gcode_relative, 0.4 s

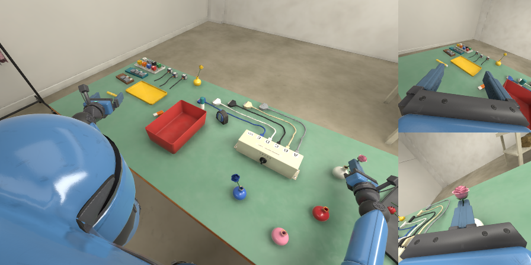R 816 -212 90, 95 29 -15, 22 -91 -36, 1. L 410 755 250, 79 58 -22, 59 -81 0, 92. Base. Head 36 47. Camera 95 47 740, 55 40 -73, 59 -81 0

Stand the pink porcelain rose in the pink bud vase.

T1 G91 G1 X1.1 Y-1.2 Z2.6 A1.8 B-3.5 C10.2 S0.4
